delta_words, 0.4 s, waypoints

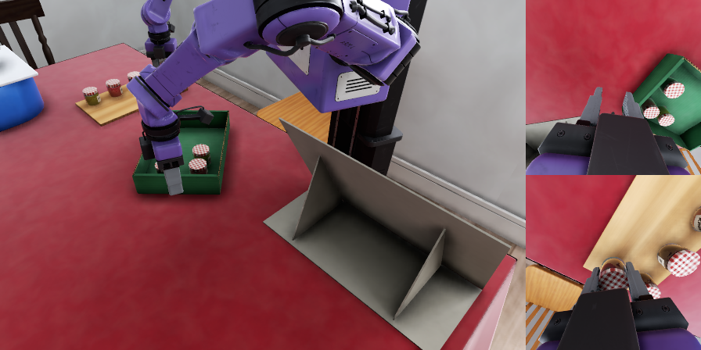R -332 593 1207, 0 100 0, -100 0 1, 45. L -188 529 588, 0 100 0, -35 0 94, 40. Base. Camera 649, 0 66 75, 100 0 0

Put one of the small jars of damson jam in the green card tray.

R right 15 up 53 near 69 tipaway 0 close 10 L right 1 near 1 tipaway 0 B500500500
